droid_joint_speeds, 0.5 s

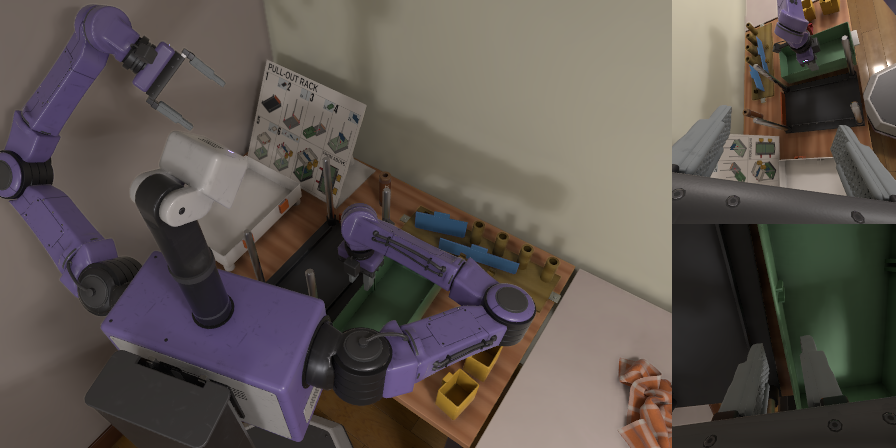R joints 76 51 97 128 -62 -113 -53, 380 -137 113, 0 0 -100, -26 -97 0, 32. L joints 136 62 91 95 110 109 -112, 403 188 548, 12 -70 -71, -73 42 -54, 94. Torso joints 704. Base. Camera -278 -378 1186, 58 26 -77, 35 -94 -5

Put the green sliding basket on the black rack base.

[-0.29, -0.05, -0.08, -0.12, -0.40, 0.19, -0.15, 0.66, 0.00, 0.01, 0.00, 0.01, 0.00, -0.01, 0.00, 0.00, 0.002, 0.000, 0.000, 0.000]
